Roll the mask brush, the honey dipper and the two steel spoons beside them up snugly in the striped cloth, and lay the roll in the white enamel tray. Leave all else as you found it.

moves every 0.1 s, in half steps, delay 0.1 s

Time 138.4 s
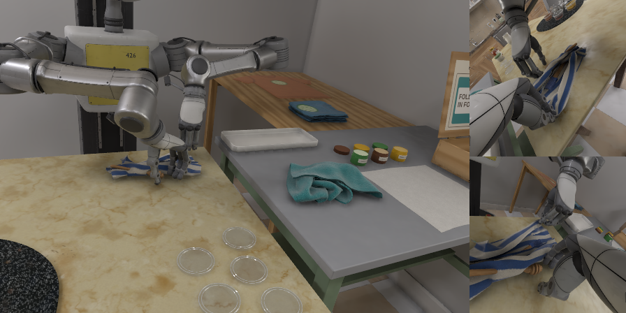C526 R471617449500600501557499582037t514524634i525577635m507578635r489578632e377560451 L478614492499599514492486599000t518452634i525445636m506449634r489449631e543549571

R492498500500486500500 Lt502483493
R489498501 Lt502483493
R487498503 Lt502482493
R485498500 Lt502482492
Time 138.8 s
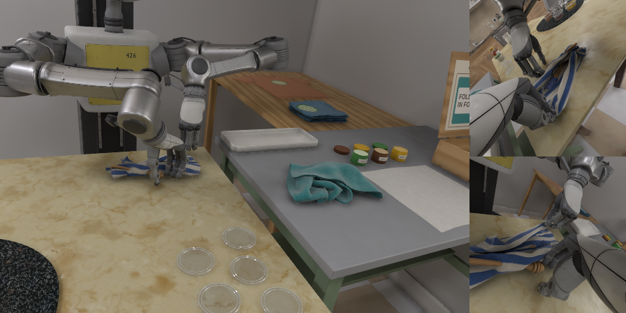C526 R470617449500600501548499588038t514524634i525577635m507578635r489578632e379561451 L479614492499599514492486599000t518452634i525445636m506449634r489449631e543549571

R489500493 Lt502482492
R493500488 Lt502482492
R496498484 Lt502482493
R496498484 Lt502482493
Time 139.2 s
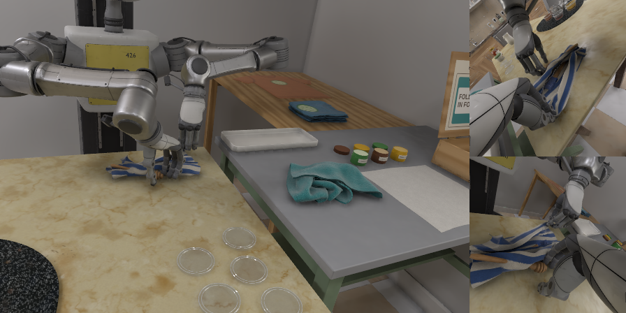C526 R468617448500600501548499588038t514524634i525577635m507578635r489578632e377561451 L478614492499599514492486599000t518453634i525445636m506449634r489449631e543549571

R496498484 Lt502482493
R498498485e515496504 Lt502482492
R498498491e513494504 Lt502482492
R497498497e508498502 Lt502482492
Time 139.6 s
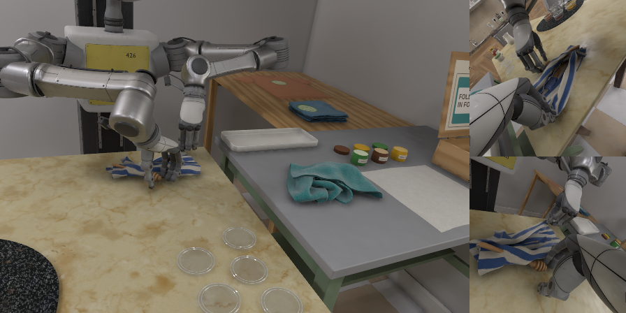C526 R468617444500600501548499588038t514524634i525577635m507578635r489578632e379561451 L478614492499599514492486599000t518453634i525445636m506449634r489449631e543549571

Re504504501 Lt502482493
Lt502482493
Lt502482493
Lt502482492
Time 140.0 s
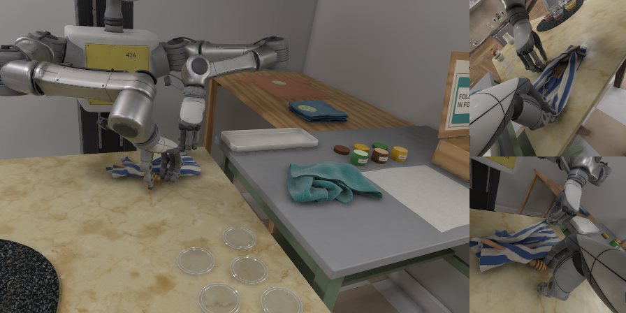C526 R468617443500600501548499588038t514524634i525577635m507578635r489578632e379560451 L478614492499599514492486599000t518453634i525445636m506449634r489449631e543549571

Lt502482492
R499498504 Lt502482492
R497500510 Lt502482493
R492500514 Lt502482493
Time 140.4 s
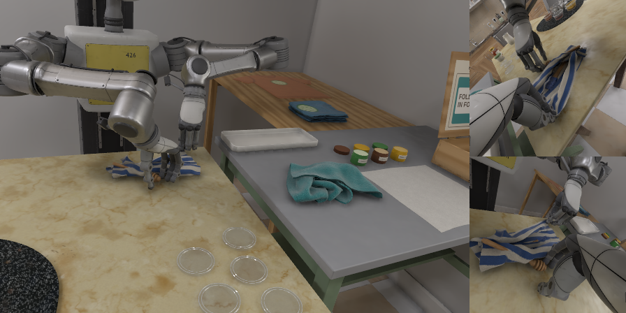C526 R468617444500600501548499588038t514524634i525577635m507578635r489578632e379560451 L478614492499599514492486599000t518453634i525445636m506449634r489449631e543549571

R488500513 Lt502482493
R485498508 Lt502482492
R484500506 Lt502482492
R486500506 Lt502482492
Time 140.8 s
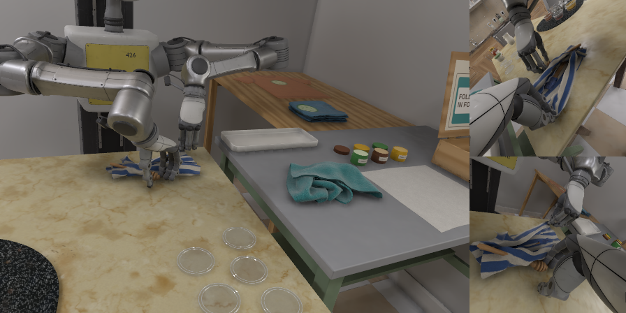C526 R466617446500600501548499588038t514524634i525577635m507578635r489578632e376560450 L478614492499599514492486599000t518453634i525445636m506449634r489449631e543549571

Lt502482493
Lt502482493
Lt502482493
Lt502482492
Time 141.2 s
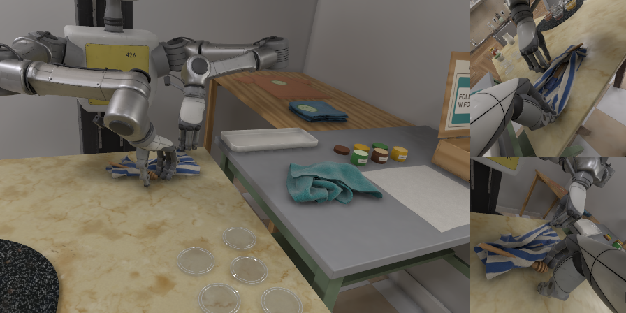C526 R465617446500600501548499588038t514524634i525577635m507578635r489578632e374560450 L478614492499599514492486599000t518453634i525445636m506449634r489449631e543549571

Lt502482492
Rt501504500i500498500m500497500r500496500 Lt502482492
Rt501506500i500496500m500495500r500494500 Lt502482493
Rt501506500 Lt502482493
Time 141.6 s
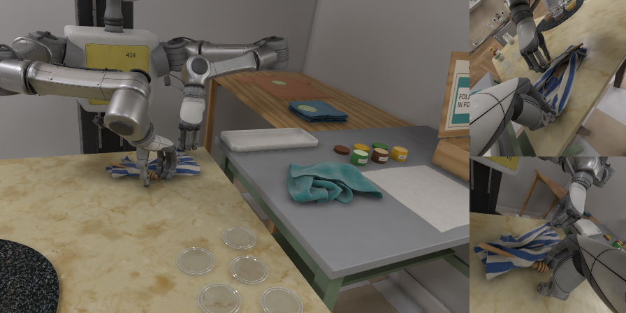C526 R465617446500600501548499588037t514525634i525577635m507577635r489577632e374560450 L478614492499599514492486599000t518453634i525445636m506449634r489449631e543549571

Rt501505500i500496500m500495500r500494500 Lt502482493
Rt501504500i500496500m500495500r500494500 Lt502482492
Rt501504500m500495500r500494500 Lt502482492
Rt501504500i500496500m500495500r500494500 Lt502482492
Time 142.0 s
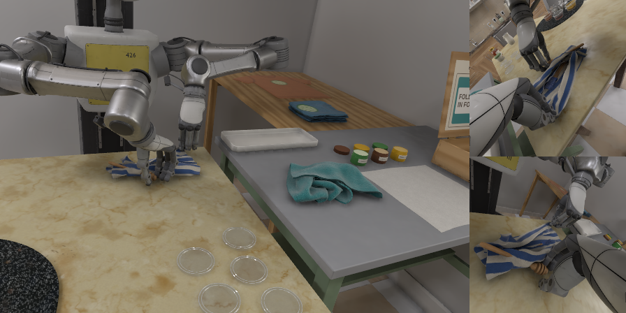C526 R465617446500600501548499588024t515532634i525572635m507571635r489569632e374560450 L478614492499599514492486599000t518453634i525445636m506449634r489449631e543549571

Rt501504500i500496500m500495500r500494500 Lt502482493
Rt501504500m500495500r500494500 Lt502482493
Rt501504500m500495500r500494500 Lt502482493
Rt500499500i499501500m500495500r500494500 Lt502482492
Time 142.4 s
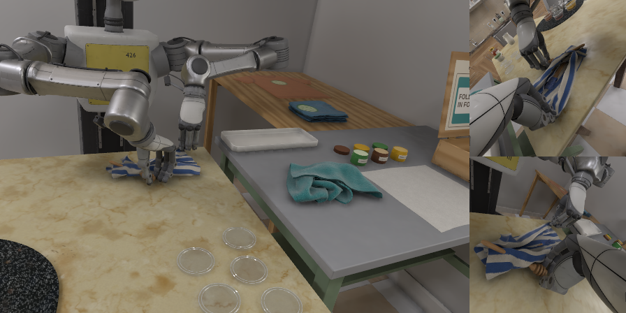C526 R465617446500600501548499588015t516536634i525568635m507565635r489562632e374560450 L478614492499599514492486599000t518453634i525445636m506450634r489449631e543549571

Rm500495500r500494500 Lt502482492
Rm500495500r500494499 Lt502482492
Rm500495500r500495499 Lt502482493
Rm500495500 Lt502482493
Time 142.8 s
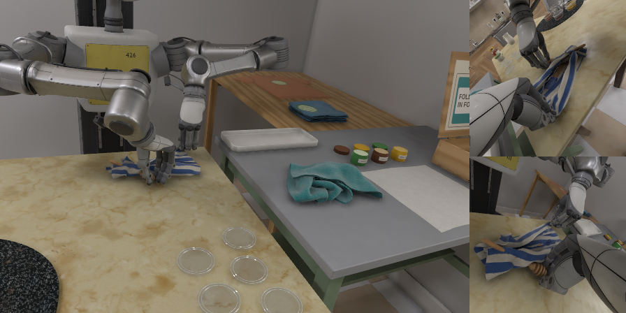C526 R465617446500600501548499588013t516535634i525569635m507558636r489554632e374560450 L478614492499599514492486599000t518453634i525445636m506450634r489449631e543549571

Rm500494500 Lt502482493
Rt500505499i500499500m500499499r500505500 Lt502482492
Rt501510498i500495499m499499499 Lt502482492
Rt501503500i500498500m500498500r500499500 Lt502482492
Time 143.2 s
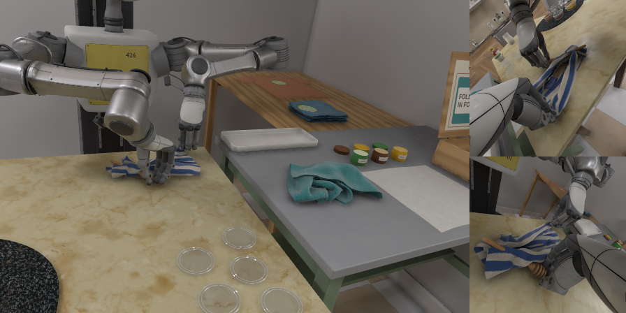C526 R465617446500600501548499588009t516536634i524569635m507552635r489552631e374560450 L478614492499599514492486599000t518453634i525445636m506450634r489449631e543549571

Rt500503500i500501500 Lt502482493
Rt500502500i500498500m500499500r500500501 Lt502482493
Rt501509498i500494499m500499499r500502500 Lt502482493
Rt501513496i499491498m499497498r500502500 Lt502482492
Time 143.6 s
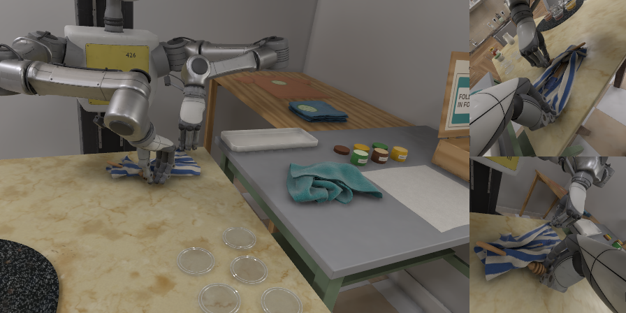C526 R465617446500600501548499588004t517540634i525568635m507551636r489552631e374560450 L478614492499599514492486599000t518453634i525445636m506450634r489449631e543549571

Rt501512496 Lt502482492
Rt501508498i499494499r500499500 Lt502482492
Rt500504499i500496499m500499500 Lt502482493
Rt500504499 Lt502482493
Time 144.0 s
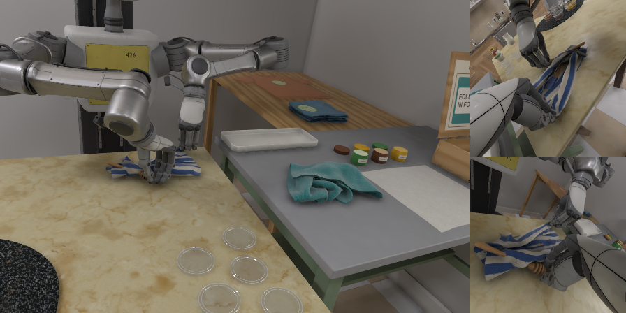C526 R465617446500600501548499588001t517542634i525567636m506551635r489554631e374560450 L478614492499599514492486599000t518453634i525445636m506450634r489449631e543549571

Ri499495498m500498499r500499500 Lt502482493
Rm500498499 Lt502482492
Lt502482492
Lt502482492
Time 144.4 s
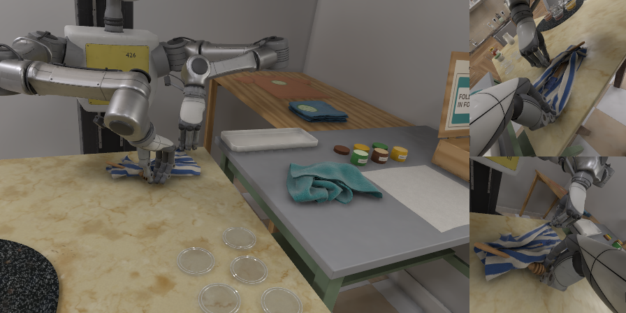C526 R465617446500600501548499588001t517541634i525567635m506551635r489553631e374560450 L478614492499599514492486599000t518453634i525445636m506450634r489449631e543549571

Lt502482493
Lt502482493
Lt502482493
R502498501 Lt502482492
R509498498 Lt502482492
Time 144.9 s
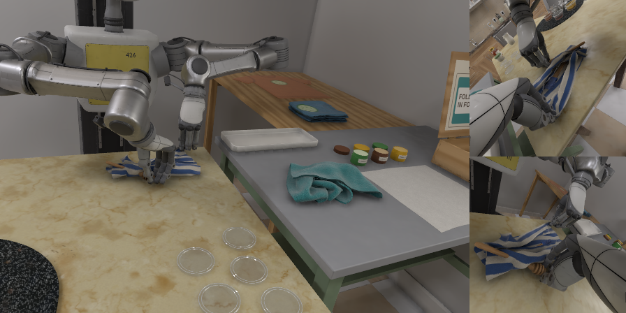C526 R465617446500600501548499588002t517541634i525567635m506550635r489553631e374560450 L478614492499599514492486599000t518453634i525445636m506450634r489449631e543549571

R515498498 Lt502482492
R518498497 Lt502482493
R518498497 Lt502482493
R516498496498500499500 Lt502482493
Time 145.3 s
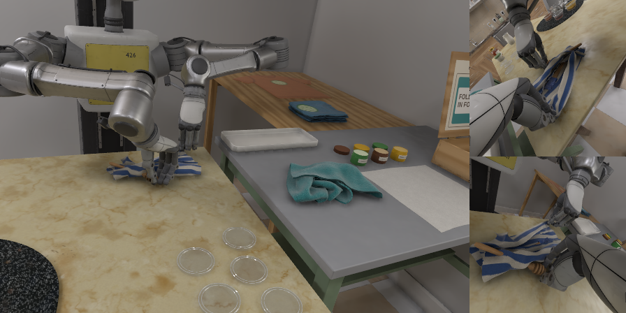C526 R468617446500600501548499588002t517541634i525567635m506550635r489553631e377561451 L478614492499599514492486599000t518453634i525445636m506450634r489449631e543549571

R517498498 Lt502482492
R516496496 Lt502482492
R513498497 Lt502482492
R506498500 Lt502482493
